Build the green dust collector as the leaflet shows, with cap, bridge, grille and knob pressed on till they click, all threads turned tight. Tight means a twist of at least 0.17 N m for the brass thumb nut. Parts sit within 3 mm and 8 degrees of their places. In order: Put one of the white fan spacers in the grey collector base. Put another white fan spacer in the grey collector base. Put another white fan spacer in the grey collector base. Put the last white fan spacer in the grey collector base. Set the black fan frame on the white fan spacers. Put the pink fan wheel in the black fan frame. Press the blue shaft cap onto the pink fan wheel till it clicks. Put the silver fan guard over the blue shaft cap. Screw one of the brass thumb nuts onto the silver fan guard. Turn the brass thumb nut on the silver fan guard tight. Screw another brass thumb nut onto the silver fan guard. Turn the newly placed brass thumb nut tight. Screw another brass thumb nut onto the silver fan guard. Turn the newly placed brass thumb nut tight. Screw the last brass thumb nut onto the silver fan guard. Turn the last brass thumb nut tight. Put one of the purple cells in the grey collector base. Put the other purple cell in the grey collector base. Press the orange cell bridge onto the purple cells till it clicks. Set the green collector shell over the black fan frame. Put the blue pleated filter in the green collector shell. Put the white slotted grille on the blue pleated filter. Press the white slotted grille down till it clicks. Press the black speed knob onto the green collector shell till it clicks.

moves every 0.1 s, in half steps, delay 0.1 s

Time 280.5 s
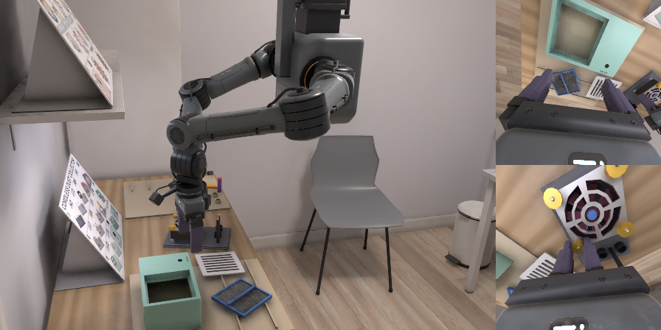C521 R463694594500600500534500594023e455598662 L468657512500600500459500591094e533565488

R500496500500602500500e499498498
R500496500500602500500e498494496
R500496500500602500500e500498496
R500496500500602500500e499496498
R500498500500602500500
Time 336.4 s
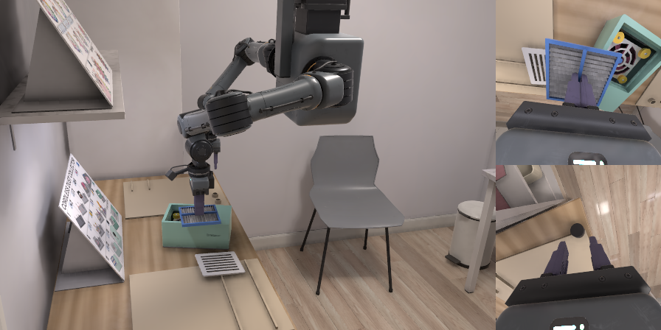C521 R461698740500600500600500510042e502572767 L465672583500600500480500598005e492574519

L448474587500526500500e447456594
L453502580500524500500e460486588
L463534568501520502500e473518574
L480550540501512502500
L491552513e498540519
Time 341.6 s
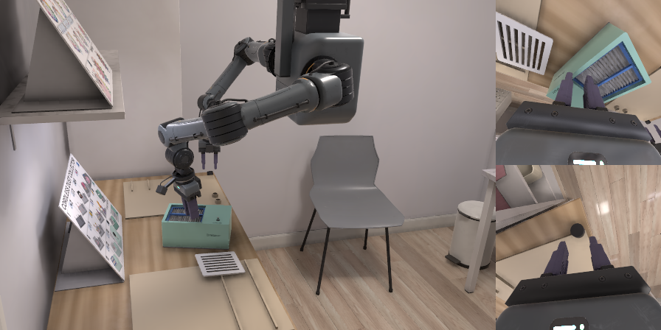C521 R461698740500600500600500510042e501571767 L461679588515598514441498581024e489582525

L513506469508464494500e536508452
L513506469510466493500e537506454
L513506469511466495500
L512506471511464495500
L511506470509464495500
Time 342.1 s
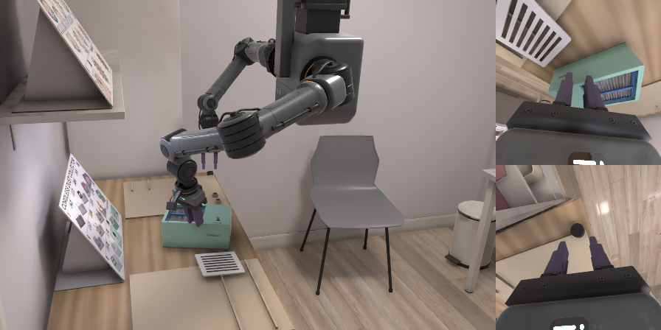C521 R461698740500600500600500510042e502571767 L464681579514595527417496556024e500585512

L511506470510464497500
L513506469513466498500
L511506470513466498500
L509506469511464499500
L509506469511464499500
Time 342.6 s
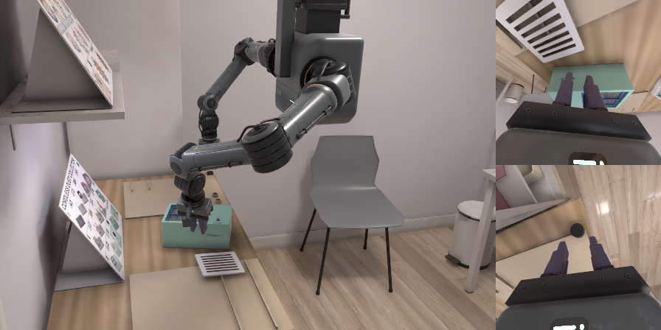C521 R461698740500600500600500510042e502571767 L467682571505591540403494524024e514588501

L509506469512464501500
L509508469512464501500
L508512471512464501500
L506518472511464503500
L503522476511466503500
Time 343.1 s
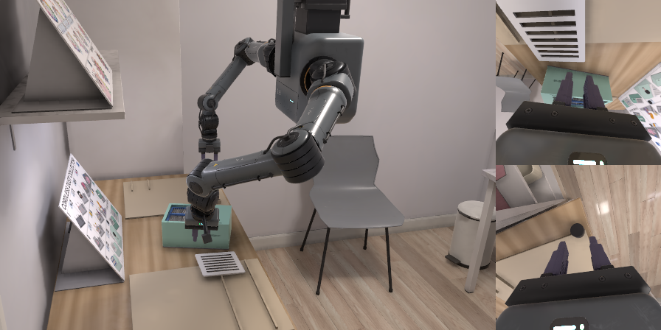C521 R461698740500600500600500510042e502571767 L469685562489587548401493489024e531590492

L503528479509468504500
L501536484506480504500
L500538491503492501500e502512504
L498528496e491508505
L496518497e495504503
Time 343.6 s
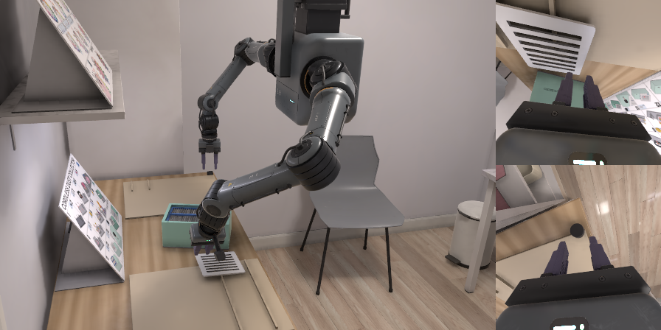C521 R461698740500600500600500510042e502572767 L470694558478584550405493470024e539593491

L499510498
L500506500
hold
hold
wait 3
L500510500
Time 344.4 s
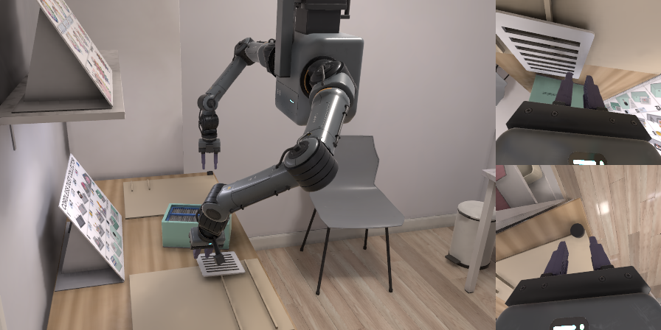C521 R461698740500600500600500510042e502572767 L470696558477584550405492470024e539594491

L500522500497500499500
L501528502
L500526500
L500518500
L499508498
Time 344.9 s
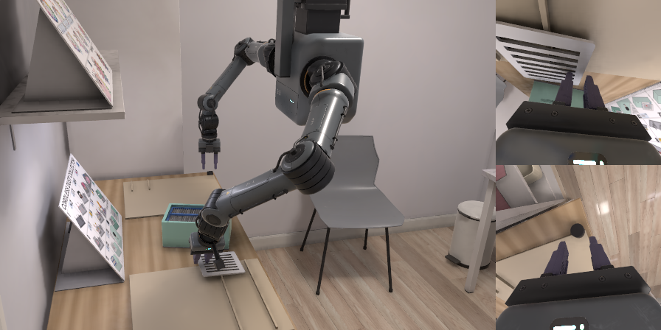C521 R461698740500600500600500510042e502572767 L470701558478584549405493470024e537597493

hold
hold
L500500500500500500476
hold
hold
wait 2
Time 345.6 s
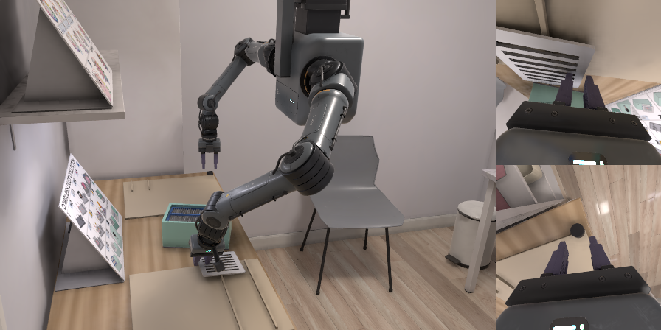C521 R461698740500600500600500510042e502572767 L470702558478584549405492470023e537598493

hold
hold
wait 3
L500482500
L500458500
L499430498
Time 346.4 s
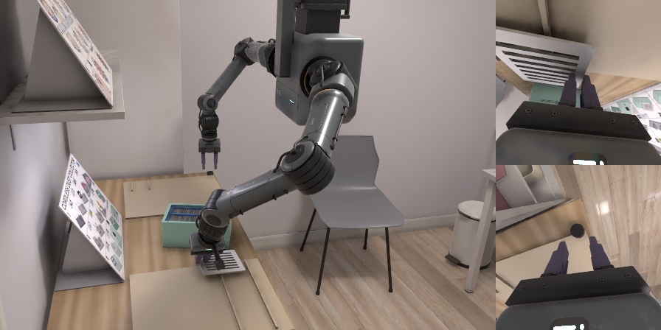C521 R461698740500600500600500510042e502572767 L470699558478584549405492470014e537597493

L500412500
L496402506502506499500
L490406516503510496500e493460490
L474430542503512496500e460478505
L458458568503514496500
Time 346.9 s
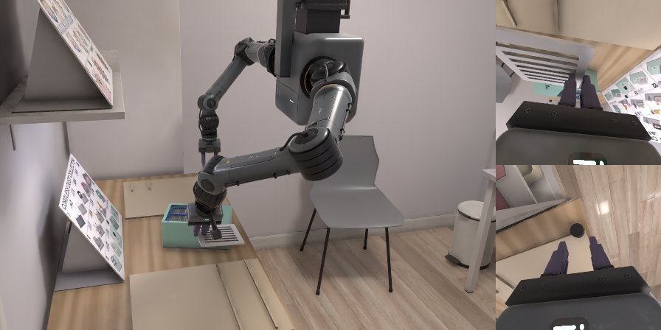C521 R461698739500600500600500510042e502572767 L467674562481584551403493475014e537586489

L450484582503516496500
L447500585503516496500
L445506586504514498500
L444506584504514498500
L446506584503514496500e415510566
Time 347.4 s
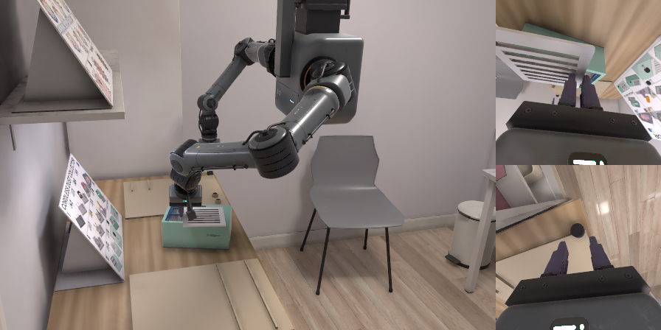C521 R461698740500600500600500510042e502572767 L454673583491583555401497488014e518591499

L446506584501514497500e416506574
L446508584501514497500e424506579
L450512579503512496500e434508581
L466520556502508499500e454510564
L481524530500504500500
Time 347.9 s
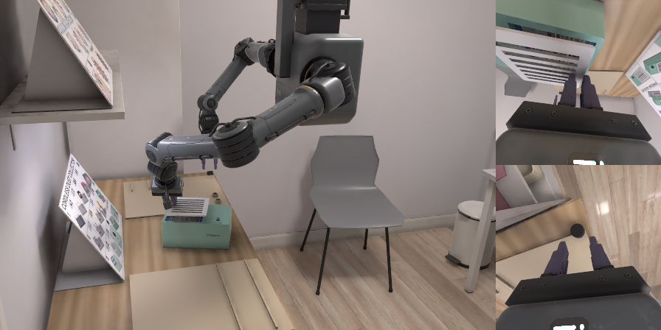C521 R461698740500600500600500510042e502572767 L440676605501582558400500501014e496593520

L494522510500502500500
L496514502
L500508500
L500504500
hold
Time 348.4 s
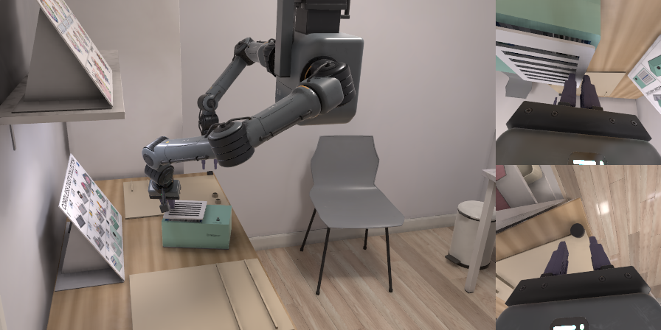C521 R461698740500600500600500510042e502572767 L438680608501582558400500503014e493595526

hold
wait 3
L502504499
L502510499
L502510499
L500506500
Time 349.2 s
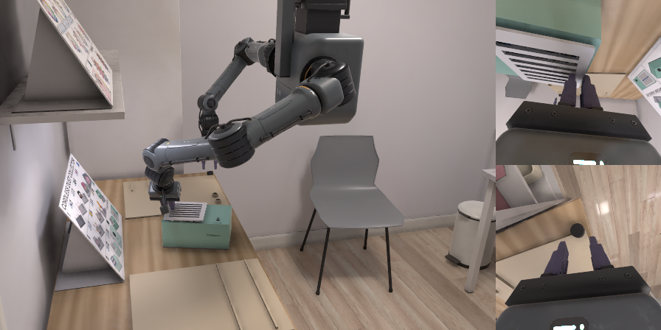C521 R461698740500600500600500510042e502572767 L438681607501582558400500503014e493596526

L499504498
L500504500
hold
hold
L500502500500500500510
hold
